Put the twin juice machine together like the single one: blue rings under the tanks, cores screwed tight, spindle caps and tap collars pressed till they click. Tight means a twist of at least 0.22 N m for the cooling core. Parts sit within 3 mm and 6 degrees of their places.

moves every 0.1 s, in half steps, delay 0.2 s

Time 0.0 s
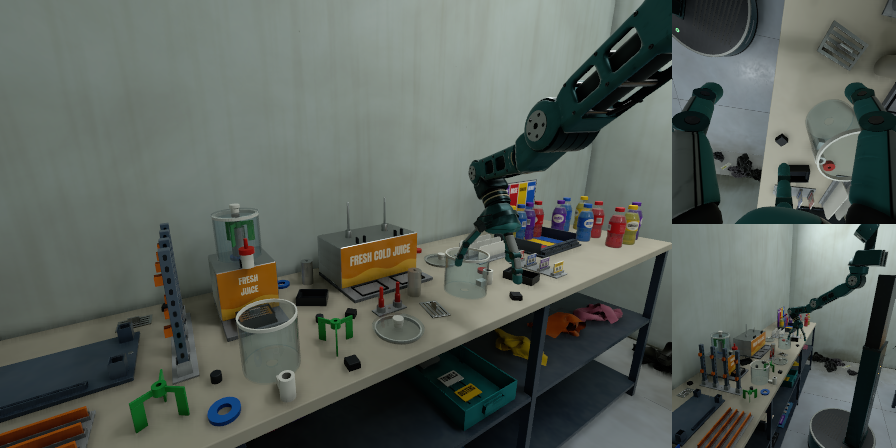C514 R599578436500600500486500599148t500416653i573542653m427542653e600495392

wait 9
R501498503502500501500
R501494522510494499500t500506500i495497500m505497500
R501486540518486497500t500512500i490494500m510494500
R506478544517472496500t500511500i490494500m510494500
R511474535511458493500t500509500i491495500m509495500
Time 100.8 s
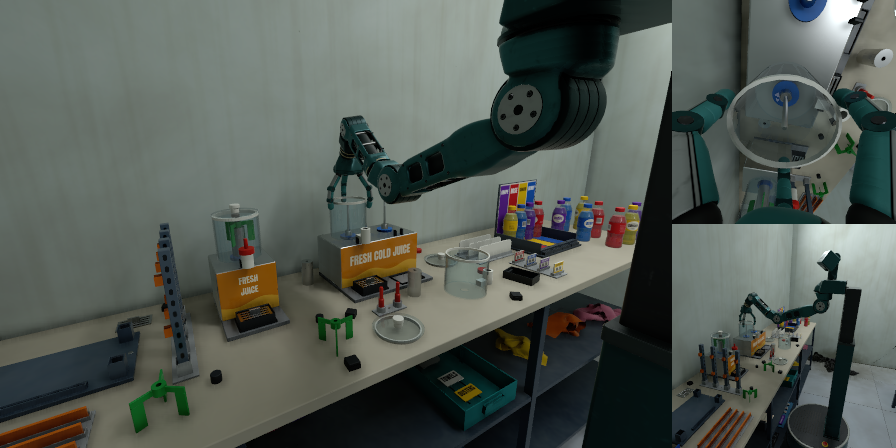C514 R509546503497600501517502401126t500428653i562536653m438536653e538523434

hold
Rt500501500
hold
Rm499500500
hold
R499486498
R500460497
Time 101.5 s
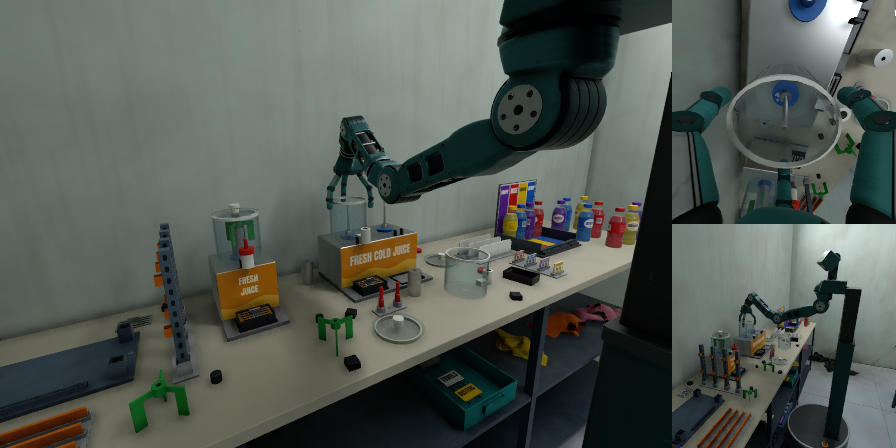C514 R509546503497600501517502401134t500425653i565538652m435537652e538523434

R489448486500498500500
R468456466500494500500
R449468449502490499500t500505499i495497500m505497500
R440482438503488498500t500511499i490494500m510494500
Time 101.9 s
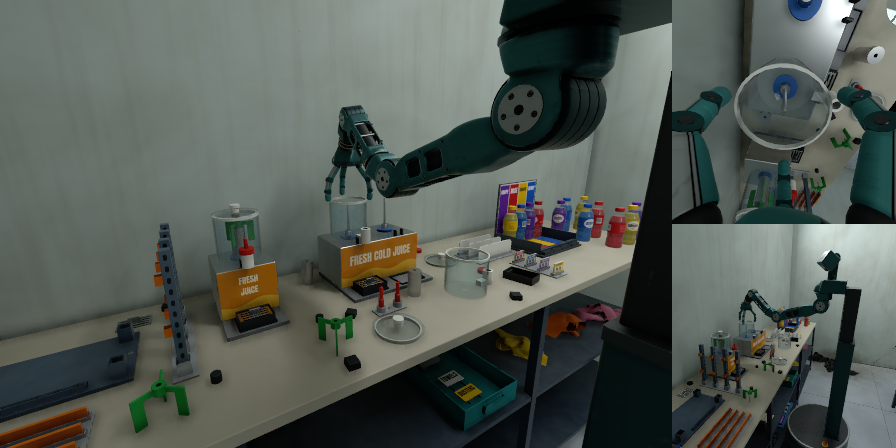C514 R507538500497600501518502402134t500425653i565538652m435538652e537520435

R438490432500488497500t500511500i489494500m511494500
R438492432500488497500t500508500i489494500m511494500
R446498441502488499500t500505500i489494500m511494500
R457508455500490500500t500504500i489494500m511494500
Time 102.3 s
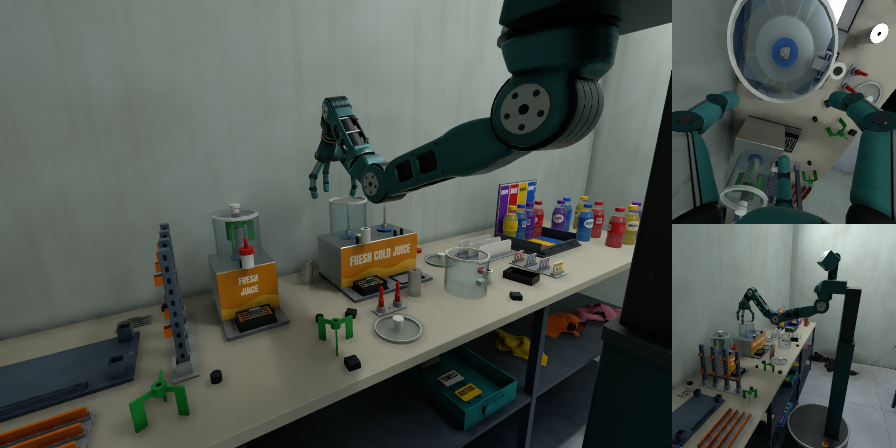C514 R494534487498600502526503404112t500436652i555532652m445532652e529522429

R473510473t500505500i489494500m511494500
R490506487500498500500t500508500i489494500m511494500
Rt500509500i490494500m510494500
R501500502t500509500i490494500m510494500
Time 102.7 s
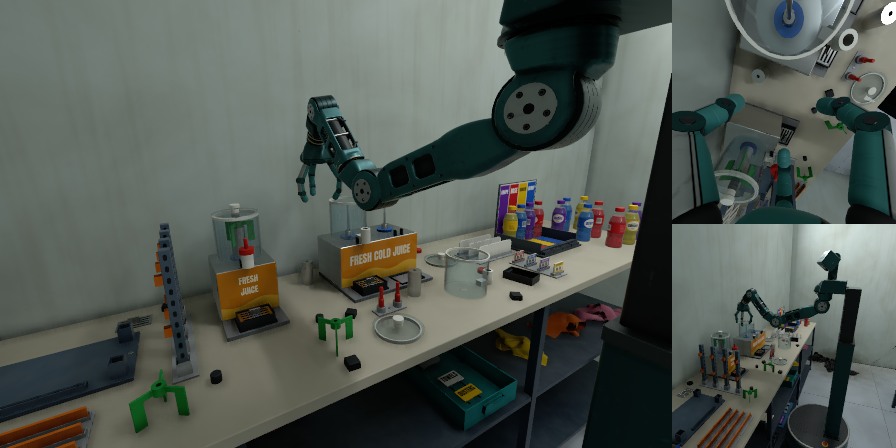C514 R486535478498600503532503405088t500442652i543525652m457525652e523525424

Rt500510500i495497500m505497500
Rt500512500i496498500m504498500
R500510500t500512500i497498500m503498500e500508500
R500526500t500501500e500524500
